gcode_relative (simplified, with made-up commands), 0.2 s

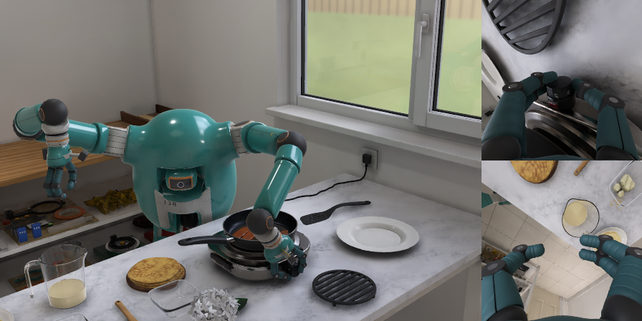R 534 -291 1080, 0 0 -100, 98 -20 0, 48, tips 0 -33 129, 12 32 131, -12 32 131. L 548 346 813, -32 43 -84, 30 -80 -52, 28, tips 0 24 145, 12 -15 144, -12 -27 147. Base. Camera 2012 161 1662, -95 3 -32, 4 100 -3

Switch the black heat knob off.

T1 G91 G1 X0.0 Y0.0 Z0.0 A0.0 B0.0 C0.0 S48.3
T2 G91 G1 X0.0 Y0.0 Z0.0 A0.0 B0.0 C0.0 S30.9
T2 M100 (thumb) 0.0 5.2 1.0
T2 M100 (index) 0.0 -1.8 -0.4
T2 M100 (middle) 0.0 -7.3 1.1
